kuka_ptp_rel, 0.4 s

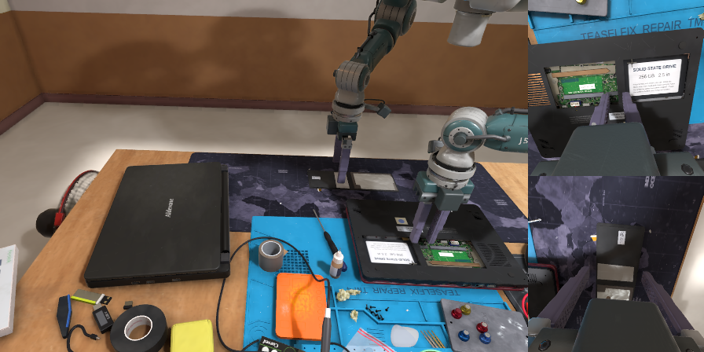R joints -36 12 -11 110 4 -73 57, 96 -191 45, -1 1 -100, -68 -73 0, 80. L joints 17 23 -80 95 21 -77 123, 156 67 49, 0 0 -100, 73 -68 0, 19. Torso joints 699. Camera 702 230 524, -53 -62 -58, -77 64 2

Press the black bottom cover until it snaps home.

R: PTP_REL {A1 -0.07, A2 0.00, A3 0.00, A4 0.12, A5 -0.01, A6 -0.07, A7 0.01}
L: PTP_REL {A1 2.81, A2 0.48, A3 0.03, A4 -5.21, A5 3.55, A6 4.33, A7 -3.20}
